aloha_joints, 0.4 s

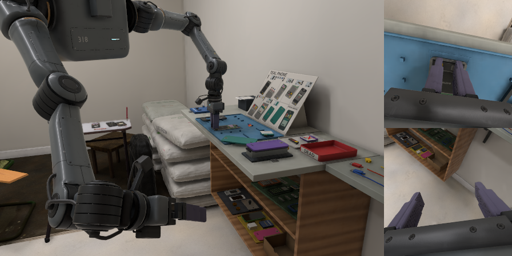R joints 47 3 79 28 -62 -97 86, 592 -241 60, 14 84 -52, 92 8 37, 94. L joints 56 92 -104 110 -44 -13 152, 236 511 23, 0 0 -100, -77 64 0, 22. Torso joints 536. Base. Camera 918 -653 412, -55 78 -28, 82 57 -3
[0.983, 1.610, -1.813, 1.920, -0.762, -0.232, 2.653, 0.23, 0.813, 0.051, 1.374, 0.493, -1.089, -1.697, 1.502, 1.00, 0.536, 0.000, 0.000, 0.000]

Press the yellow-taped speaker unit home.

[0.959, 1.585, -1.833, 1.906, -0.720, -0.244, 2.654, 0.23, 0.814, 0.053, 1.380, 0.495, -1.097, -1.705, 1.508, 1.00, 0.536, 0.000, 0.000, 0.000]
